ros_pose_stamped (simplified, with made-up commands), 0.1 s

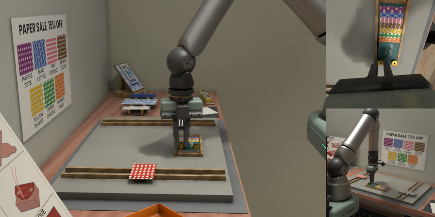R 512 66 54, 0 0 -100, -99 -13 0, 15. Base. Camera 490 1142 422, 6 -97 -24, -100 -6 -1
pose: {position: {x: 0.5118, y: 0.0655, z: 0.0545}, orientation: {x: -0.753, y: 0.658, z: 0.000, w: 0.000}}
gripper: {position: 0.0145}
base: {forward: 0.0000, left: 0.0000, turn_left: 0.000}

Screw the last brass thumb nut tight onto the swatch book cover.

pose: {position: {x: 0.5119, y: 0.0656, z: 0.0535}, orientation: {x: -0.582, y: 0.813, z: 0.000, w: 0.000}}
gripper: {position: 0.0088}
base: {forward: 0.0000, left: -0.0002, turn_left: 0.000}
